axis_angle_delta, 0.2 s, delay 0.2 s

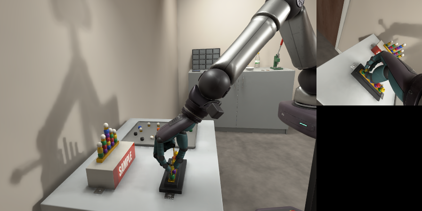R 645 269 66, 0 0 -100, 100 0 0, 6, tips 14 36 124, 24 57 125, 6 58 125, -10 43 55, -22 42 51. Base. Camera 691 768 365, -3 -96 -26, -100 5 -5

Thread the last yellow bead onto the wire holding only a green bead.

position: 0.0 0.0 -1.2; gripper: 0.0; thumb: 0.0 1.1 -0.4; index: -0.1 -0.6 -0.2; middle: 0.0 -0.5 -0.2; ring: 0.0 0.0 0.0; little: 0.1 -0.1 0.0
base: 0.0 0.0 0.0
